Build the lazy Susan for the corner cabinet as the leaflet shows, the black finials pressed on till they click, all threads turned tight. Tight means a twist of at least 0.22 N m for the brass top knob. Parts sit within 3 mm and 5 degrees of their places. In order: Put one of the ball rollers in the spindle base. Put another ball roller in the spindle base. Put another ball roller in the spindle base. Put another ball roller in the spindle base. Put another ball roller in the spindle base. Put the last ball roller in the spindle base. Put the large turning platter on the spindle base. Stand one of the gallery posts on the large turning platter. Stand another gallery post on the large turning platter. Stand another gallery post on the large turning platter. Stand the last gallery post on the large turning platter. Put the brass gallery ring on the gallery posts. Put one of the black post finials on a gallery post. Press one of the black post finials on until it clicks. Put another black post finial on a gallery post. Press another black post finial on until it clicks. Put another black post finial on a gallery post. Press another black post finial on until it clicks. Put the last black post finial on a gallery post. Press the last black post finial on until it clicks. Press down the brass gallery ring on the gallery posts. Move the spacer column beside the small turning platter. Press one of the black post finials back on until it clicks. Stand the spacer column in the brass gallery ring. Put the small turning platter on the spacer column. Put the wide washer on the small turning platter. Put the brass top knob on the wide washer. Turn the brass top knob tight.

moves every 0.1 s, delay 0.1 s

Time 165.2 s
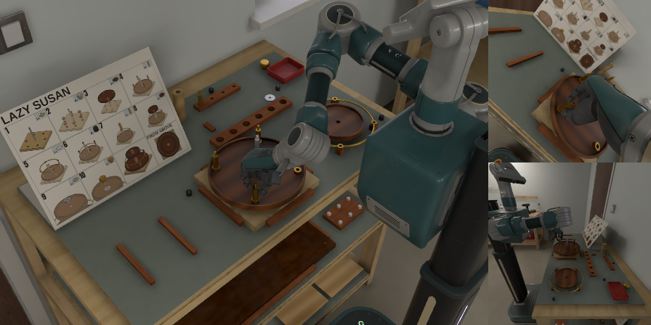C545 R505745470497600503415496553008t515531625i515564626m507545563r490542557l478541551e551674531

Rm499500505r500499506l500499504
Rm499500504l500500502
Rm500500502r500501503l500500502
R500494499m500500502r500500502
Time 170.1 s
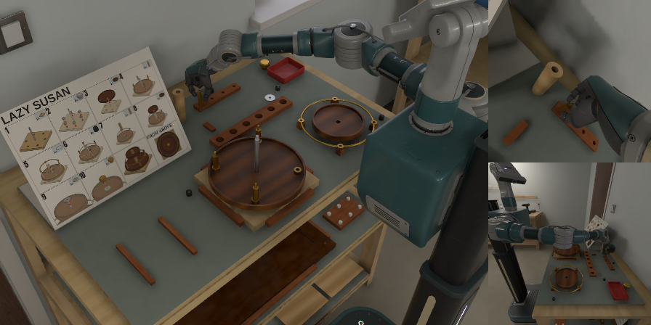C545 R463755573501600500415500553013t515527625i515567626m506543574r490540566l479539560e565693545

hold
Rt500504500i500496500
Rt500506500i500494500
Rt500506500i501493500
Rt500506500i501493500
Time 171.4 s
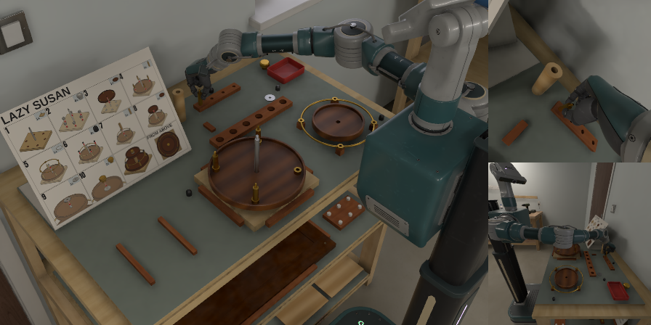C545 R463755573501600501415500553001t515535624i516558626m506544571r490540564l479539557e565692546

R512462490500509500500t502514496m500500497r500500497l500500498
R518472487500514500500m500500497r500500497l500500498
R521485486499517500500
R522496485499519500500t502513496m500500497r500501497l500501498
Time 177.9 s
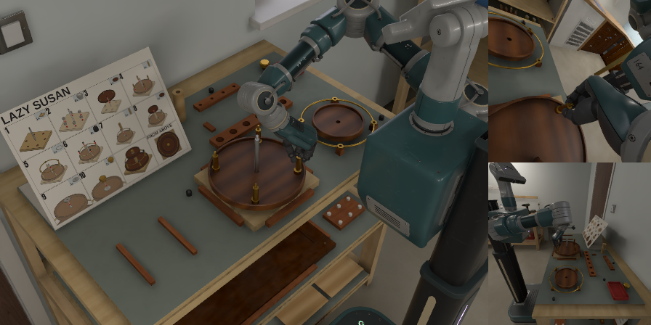C545 R532743495502600500600498497002t515535624i516558625m507545563r490543556l478542551e562667540

hold
hold
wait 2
R500500499t501507498i501494498
Rt500499500i500499500
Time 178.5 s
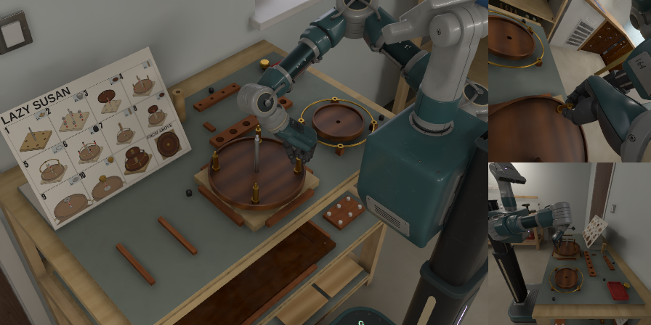C545 R532744495502600500600498497002t515535624i516558625m507545563r490543556l478542551e562668540

Ri500501500
Rt500498500i500501500
Rt500498500i500502500
Rt500498500i499503500
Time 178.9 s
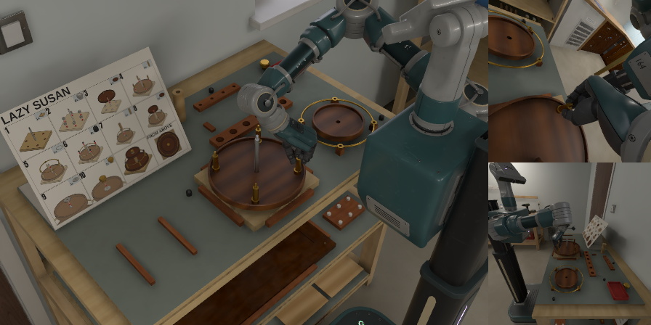C545 R532744495502600500600498497004t515533625i516560626m507545563r490543556l478542551e562668540

Rt500493500i499508500m500499504r500498504l501498502
Rr500499503l500499503
Rm500499508r500498507l501498506
Rm500500505r500500504l500499504
Rm500500504r500500504
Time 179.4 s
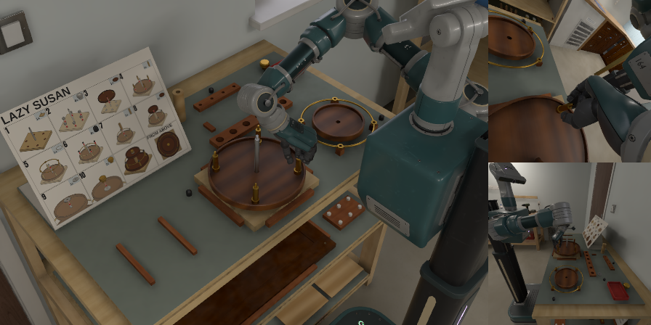C545 R532744495502600500600498497015t514526625i515568626m507544567r490542560l478541554e562668540

Rm500500502r500500502l500500502
R500495498m500500502r500500502
R500487498m500500502
R500478498m500500502r500499502l500500501
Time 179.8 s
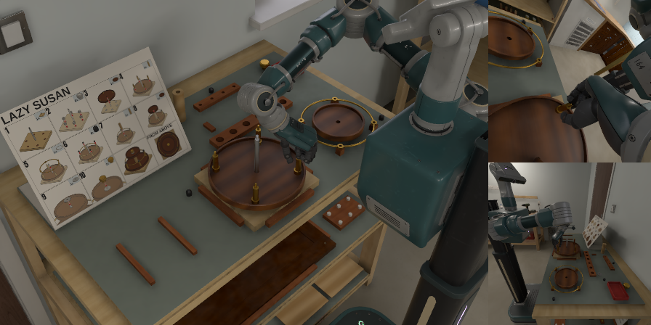C545 R532743495502600500600498497016t514525625i515569626m507543572r490541564l478540558e562668540

R500471499m499500502
R500471499
R500477499l501500501
R499486498m500500501
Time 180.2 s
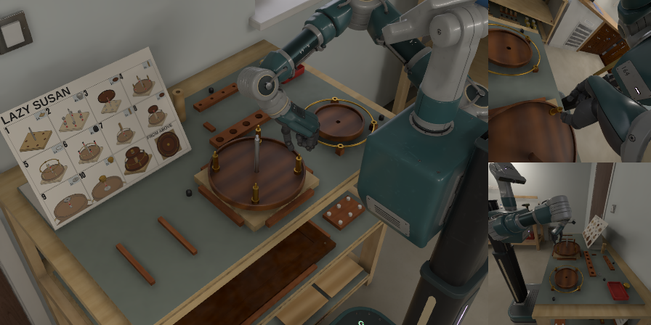C545 R532732495502600500600498497016t514525625i515569626m506543574r490540566l478540559e565662540

R499494498l501499501
hold
hold
B499501501
B493503508
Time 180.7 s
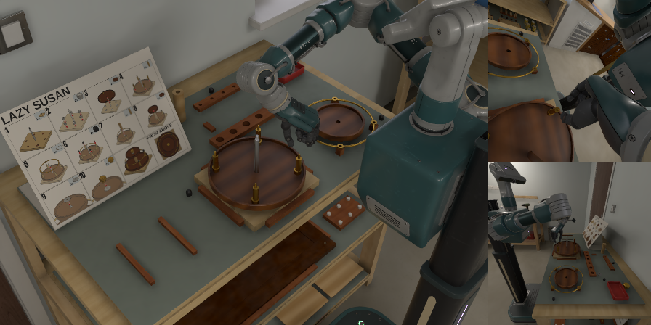C545 R531729495502600500600498497016t514525625i515569626m506543574r490540566l479539560e565660539

B481508521
B467512537
B455517551
B447519560
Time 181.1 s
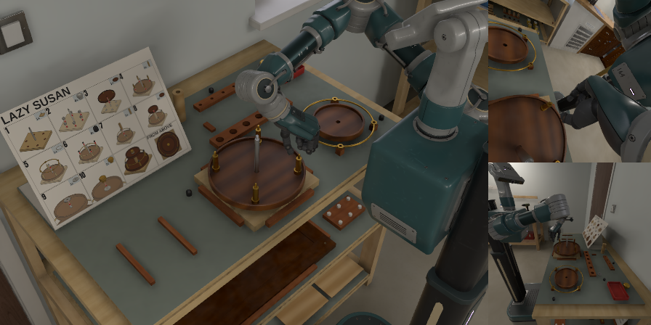C545 R531730488502600500600498501016t514525625i515569626m506543574r490540566l479539560e562660530

B442521565
B442521566
B445520564
B451517557
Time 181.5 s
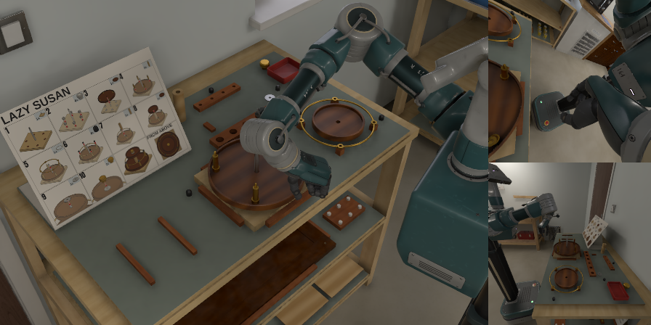C545 R534729449502600501598498521016t514525625i515569626m506543574r490540566l479539560e556660500

B460514546
B472510532
B486505517
hold
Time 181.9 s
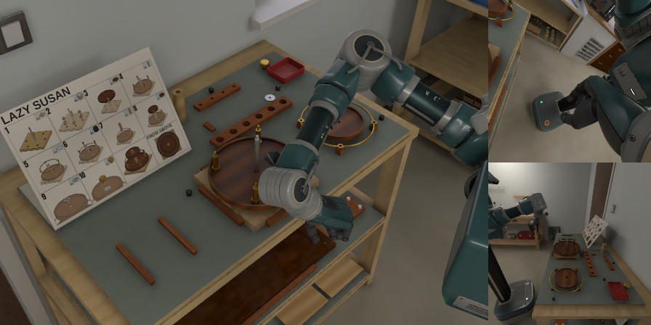C545 R540729425502600501594498534016t514525625i515569626m506543574r490540566l479539560e555661477

hold
hold
hold
hold
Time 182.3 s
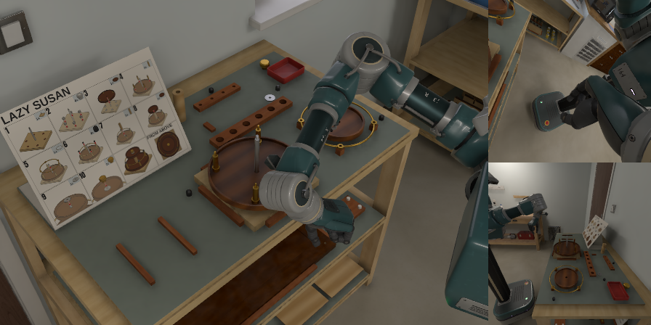C545 R540730423502600501594498535016t514525625i515569626m506543574r490540566l479539560e555661477

hold
hold
hold
hold
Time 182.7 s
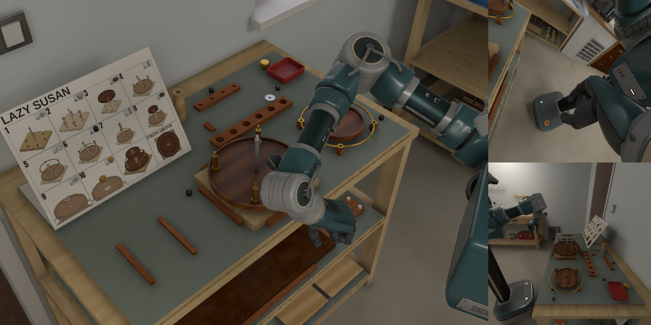C545 R541729422502600501594498535016t514525625i515569626m506543574r490540566l479539560e555660477

Rt500496501i501506501m500500505
Rt500484502i500519502m499507525
Rt500471500i506530500m498531544
Rt501468498i506527498m499554544
Rt501477496i505519496m501551525
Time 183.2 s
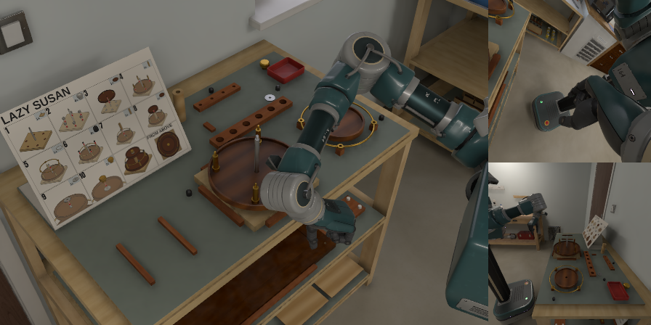C545 R541729422502600501594498535042t514511626i516587628m505549600r490540566l479539560e555660476

Ri504509498m501536507
Rm501517500
Rt500498500
hold
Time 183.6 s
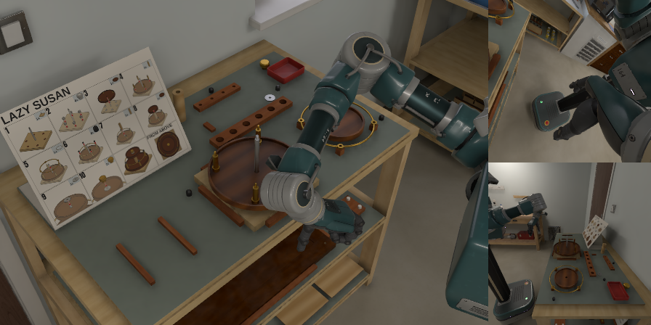C545 R541729422502600501594498535096t515488623i523605625m506604626r490540566l479539560e555660476

hold
hold
hold
R501487499t500503501i500493501m500496500
